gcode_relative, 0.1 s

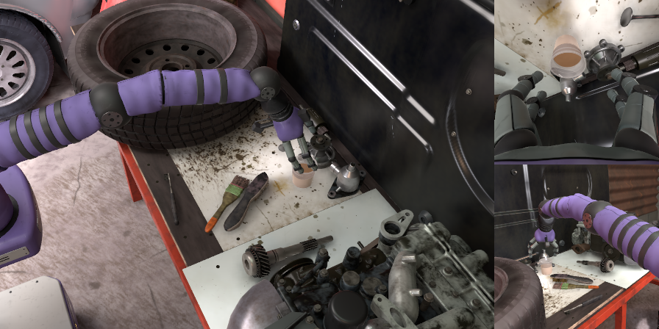R 839 -191 838, 44 -15 -89, 49 87 10, 103, tips 18 -59 147, 18 60 147, -18 60 147, -18 -60 147. Camera 292 -941 1779, 30 60 -74, 89 -45 0

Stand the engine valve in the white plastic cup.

G91 G1 X-1.6 Y4.8 Z3.0 A2.3 B0.1 C-3.3 S89.5
M100 (thumb) 0.0 1.5 0.0
M100 (index) 0.0 -3.2 0.0
M100 (middle) 0.0 -3.0 -0.1
M100 (ring) 0.0 3.9 0.0
